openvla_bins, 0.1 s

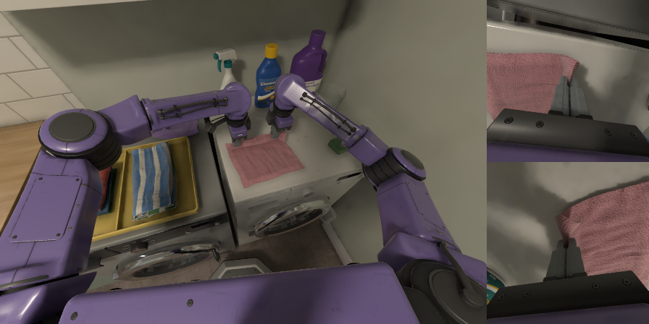R 123 -110 684, -4 48 88, 28 85 -45, 6. L -26 -75 658, -3 47 88, -28 -85 44, 6. Base. Head -5 55. Camera 560, 0 -57 -82

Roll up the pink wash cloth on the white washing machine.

128 128 128 128 128 128 12 128 128 128 128 128 128 20 128 128 128 128 128
